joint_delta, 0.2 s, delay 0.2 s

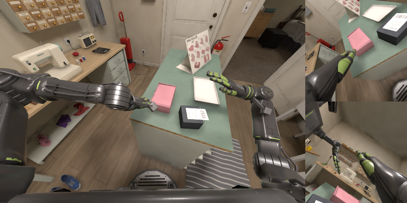R joints 23 39 10 83 131 -92 -67, 438 -276 1070, 12 85 -52, 8 51 86, 29, tips 55 104 74, 26 144 97, 4 153 102, -17 145 97, -40 123 85. L joints 96 36 -97 131 61 -79 83, 375 54 992, -12 3 -99, -95 29 12, 30, tips 55 -104 74, 27 -144 97, 4 -154 101, -18 -145 97, -40 -123 85. Torso joints 445. Base. Head -1 49. Camera 100 -4 1411, 66 -1 -75, -1 -100 0

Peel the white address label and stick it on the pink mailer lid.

R501499498501498502501499t500500500r500500500l500500500 L499504500500500503497501t499500500i501500500m500500500r500500500l500500500 B463424514
